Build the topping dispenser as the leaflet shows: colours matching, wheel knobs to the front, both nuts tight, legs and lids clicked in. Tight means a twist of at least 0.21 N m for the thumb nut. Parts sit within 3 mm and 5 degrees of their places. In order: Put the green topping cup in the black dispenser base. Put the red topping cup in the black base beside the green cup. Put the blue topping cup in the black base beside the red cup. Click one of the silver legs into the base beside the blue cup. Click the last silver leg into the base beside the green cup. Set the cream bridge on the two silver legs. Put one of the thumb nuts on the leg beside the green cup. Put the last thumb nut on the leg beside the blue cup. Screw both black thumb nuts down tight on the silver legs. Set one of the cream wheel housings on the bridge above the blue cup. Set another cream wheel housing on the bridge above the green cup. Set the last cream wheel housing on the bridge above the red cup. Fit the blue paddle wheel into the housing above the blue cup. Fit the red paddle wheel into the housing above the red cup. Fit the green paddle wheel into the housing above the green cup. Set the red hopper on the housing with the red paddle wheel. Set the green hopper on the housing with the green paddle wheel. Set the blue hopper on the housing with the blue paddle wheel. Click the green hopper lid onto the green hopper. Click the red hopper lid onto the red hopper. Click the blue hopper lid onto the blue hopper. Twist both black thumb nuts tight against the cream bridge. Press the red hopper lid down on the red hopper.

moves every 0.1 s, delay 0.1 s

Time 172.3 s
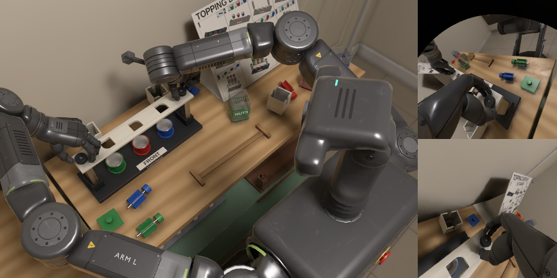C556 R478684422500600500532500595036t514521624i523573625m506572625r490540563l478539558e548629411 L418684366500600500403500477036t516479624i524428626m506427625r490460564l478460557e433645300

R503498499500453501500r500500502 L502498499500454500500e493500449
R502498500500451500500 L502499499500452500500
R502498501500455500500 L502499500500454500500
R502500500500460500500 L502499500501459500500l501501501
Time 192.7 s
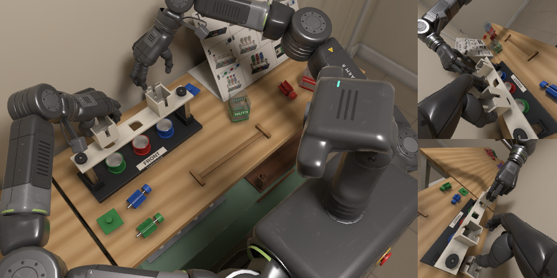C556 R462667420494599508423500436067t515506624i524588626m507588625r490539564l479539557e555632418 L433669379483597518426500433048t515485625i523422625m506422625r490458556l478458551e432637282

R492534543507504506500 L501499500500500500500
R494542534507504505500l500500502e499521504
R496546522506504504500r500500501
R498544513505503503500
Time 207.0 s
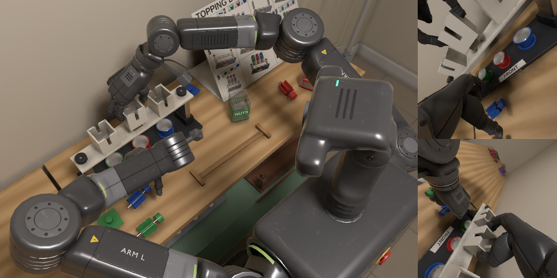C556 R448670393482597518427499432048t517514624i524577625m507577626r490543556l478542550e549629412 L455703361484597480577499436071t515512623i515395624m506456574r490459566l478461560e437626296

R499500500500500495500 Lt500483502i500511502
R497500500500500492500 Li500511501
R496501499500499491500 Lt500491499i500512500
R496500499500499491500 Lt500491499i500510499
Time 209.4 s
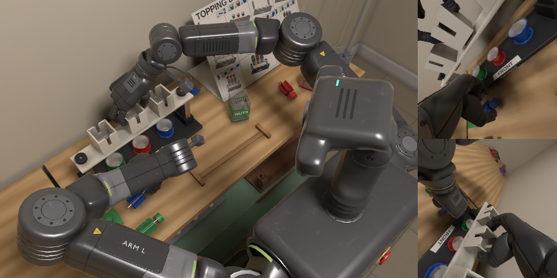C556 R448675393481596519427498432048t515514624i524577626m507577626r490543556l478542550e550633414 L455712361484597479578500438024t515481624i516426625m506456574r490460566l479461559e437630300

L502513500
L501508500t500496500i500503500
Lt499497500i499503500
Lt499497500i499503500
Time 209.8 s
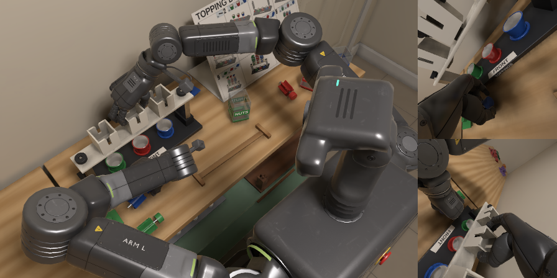C556 R448675393481596519427499432048t515514624i524577626m507577626r490543556l478542550e550633414 L455716361484596479578500438017t515475624i516429625m506456574r490460566l479461559e437633302

Lt500497500i500503500
Lt500497500i500504500
Lt500496500
Li500503500
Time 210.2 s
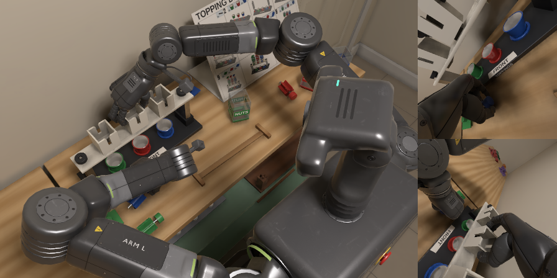C556 R448675393481596519427499432048t515514624i524577626m507577626r490543556l478542550e550633414 L455716361484597479578500438012t515472624i515433625m506456574r490460566l479461559e437633302

Lt500499500i500504500
Rt504538489i499481496 Lt501490497i501511497m500500499r500500499l500500499
Lt503477492i504523492m500500497r500500497l500500497
Lt504466485i506531485
R502501500 Li505530486m500500497r500500497
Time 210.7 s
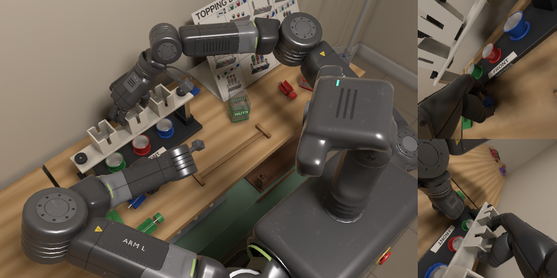C556 R448675393481596519427499432048t515514624i524577626m507577626r490543556l478542550e550633414 L455716361484597479578500438009t515470624i516435625m506456573r490460565l479460558e437633302

R502505500 Li505531486m500500497r500500497l500500498
R502506500t502520497i499491499m499490498 Lm500500497l500500498
Rt499500500i500499500m500499500 Lm500500497r500500497l500499498
Rt500499500i500501500m500501500 Lm500500497r499500497l500499498
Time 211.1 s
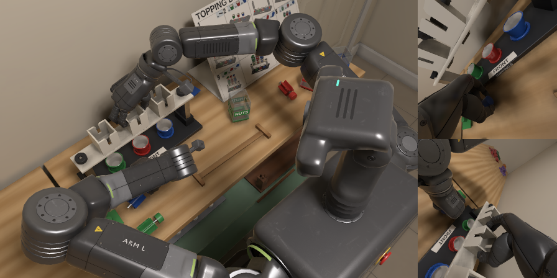C556 R448676393481596519427498432049t515514624i525577626m507577626r490543556l478542550e550634415 L455716361484597479578500438008t515469624i515435625m506456569r491460561l479460555e437633302

Rt500499500i500502500m500502500
Rt500499500i500502500m500502500 Lm500500497r500499497l500499498
Rt500498500i500503500m500502500
R501499500t500493500i500507500m500507500r500499504l500499503 Lm500500497l500499498
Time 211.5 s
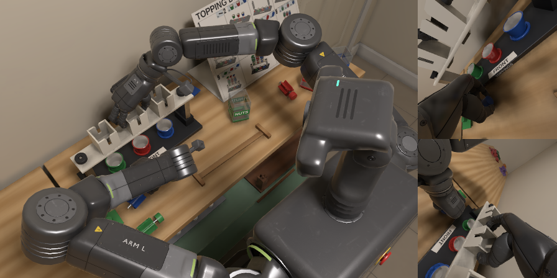C556 R448677393481596519427499432054t515511624i525580626m507580626r490543556l478542550e550634415 L455716361484597479578500438008t515469624i515435625m506456566r490459558l478459553e437633302

Ri499508500m500508500r500499503
Rt500496500i499505500r500498507l501498506 Lm500499498r499499499
Rr500499504l501499503
hold
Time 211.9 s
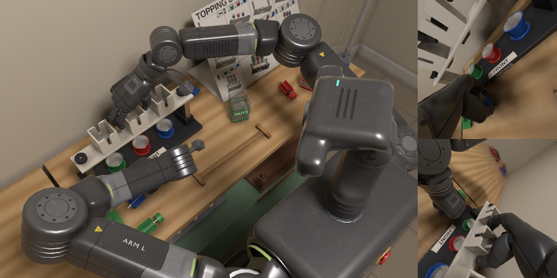C556 R448677393481596519427499432067t515505624i524587626m507587626r490541561l478540555e550634415 L455716361484597479578500438008t515469624i515435625m507456563r490459556l478458551e437633302

Rt500501500r500500502l500500502 Lr500498499
hold
Rr500500502
R502494500r500500502l500500502 L501494500
R502484500 L501484500e503489497
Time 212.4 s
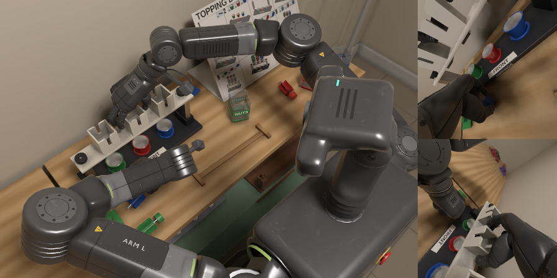C556 R448677393481596519427499432066t515506624i524587626m507588626r490541564l478539558e550634415 L455716361484597479578500438008t515469624i515435625m507455563r490457555l478458551e437633302

R504474501r500500502 L502472500
R508467502l501500501e505483496 L502461500
R519469507500502500500 L503453502500504500500
R535474515500504500500 L504446505500512500500
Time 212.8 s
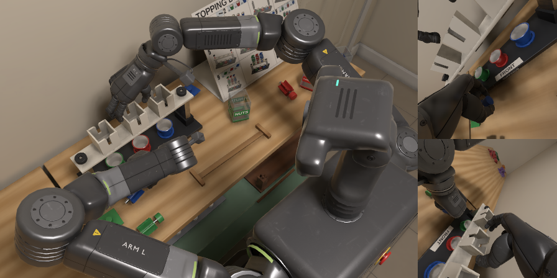C556 R450667394481596519427498432066t515506624i524587626m507588626r490541566l479539559e551631414 L455705361484597480578500438008t515469624i515435625m507455563r490457555l478458551e437628299

R550484521500504500500 L506446508500519500500e504478473
R557492524500504500500 L507448510500522501500e505479474
R559498524500504500500 L507452513500522501500
R559504525e557502519 L508457515500522500500
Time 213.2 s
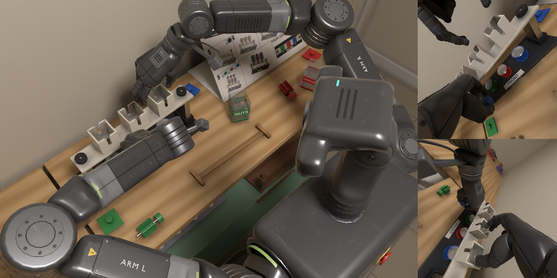C556 R470662403481596520423498436066t515506624i524587626m507588626r490541566l479539560e572626423 L457684365478596485559501419008t515469624i515435625m507455563r490457555l478458551e440618288

R559506525499503499500 L508462517500522500500
R558508524499503499500 L509466519500523500500
R558509524500503499500 L510470520500523500500
R558511524500502499500e557513505 L511473521500522500500e502496502
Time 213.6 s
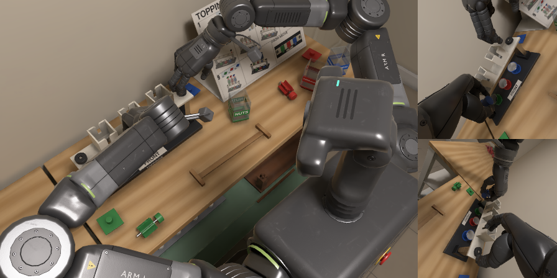C556 R489665411482596520421498439066t515506624i524587626m507588626r490541566l479539560e589628428 L460672372475596491536500407008t515469624i515435625m507455563r490457555l478458551e440616285

R557512524500502499500 L511477521500522500500e502497505
R556512523500502499500 L511480522500522500500
R556513523500503499500 L510484522500522500500
R557514523500503499500 L510486523501522500500
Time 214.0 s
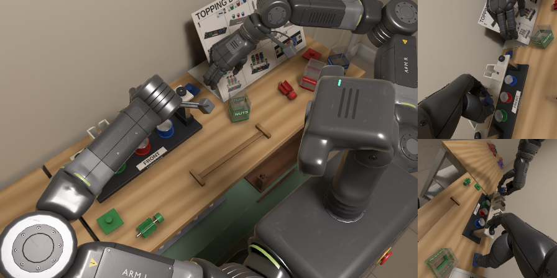C556 R514670422484596521419499442066t515506624i524587626m507588626r490541566l479539560e616636428 L464663382473596499504500400008t515469624i515435625m507455563r490457555l478458551e441616288

R556515523 L510490522501522500500
R555515522500502499500e548519484 L510492522500522500500
R555516522500503499500e547517480 L509494521500522500500
R555517522500503500500 L509496520500523500500
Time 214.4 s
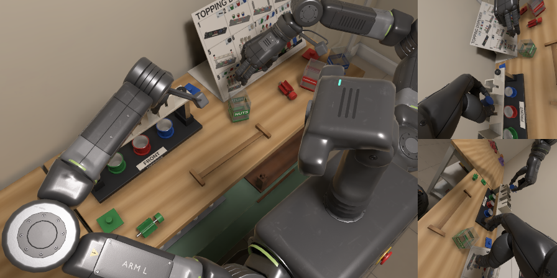C556 R535676431485596521417499445066t515506624i524587626m507588626r490541566l479539560e635644423 L468660391474596506476500403008t515469624i515435625m507455563r490457555l478458551e440618294

R555519523500503500500 L508498518501523500500
R554519522500503499500 L507499516501522500500e499512517
R551520521500504499500 L505501514501522500500e499512515
R548520519500504499500 L505503511500522500500
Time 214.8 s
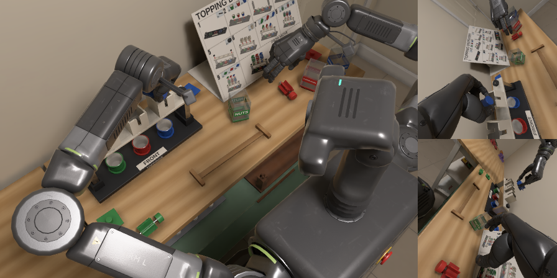C556 R555684440485596522415499448066t515506624i524587626m507588626r490541566l479539560e650651413 L471660398477596514448500414008t515469624i515435625m507455563r490457555l478458551e440623300

R539520515500504499500 L504504508500521500500
R527517510 L503503506500519500500
R515513505 L501507504501515500500
L500513502
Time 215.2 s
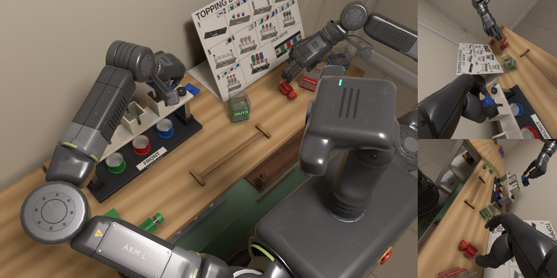C556 R567691445487597522413499451066t515506624i524587626m507588626r490541566l479539560e656655408 L472661401481596518430500428008t515469624i515435625m507455563r490457555l478458551e439628304

R501501500 L500514500500503500500
R500498499500501500500 L500508499
hold
hold
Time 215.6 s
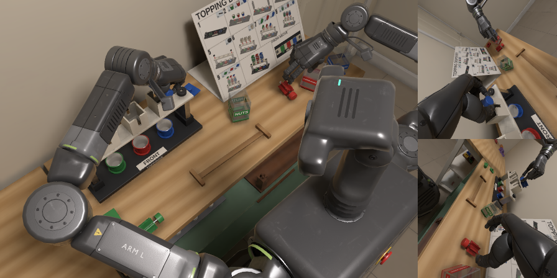C556 R568692445487597522412499452066t515506624i524587626m507588626r490541566l479539560e657655407 L472666402482596519427500432008t515469624i515435625m507455563r490457555l478458551e438632306

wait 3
R499499499
R498499498 L499499497
R497499498
hold
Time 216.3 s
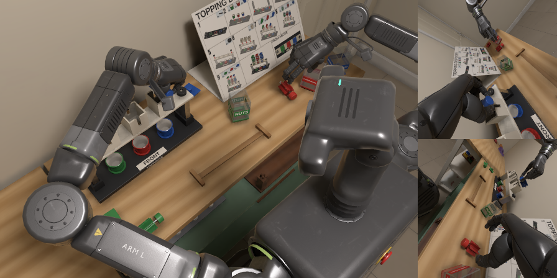C556 R567692445487597522412499452066t515506624i524587626m507588626r490541566l479539560e657655407 L472666402482596519427500432008t515469624i515435625m507455563r490457555l478458551e438632306

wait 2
Rm499500499
Rt500499500i499502500m499497499
Rt500494500i497508500m498481493
Rt500487500i494514499m499463475
Rt501484499i493515498m500462458
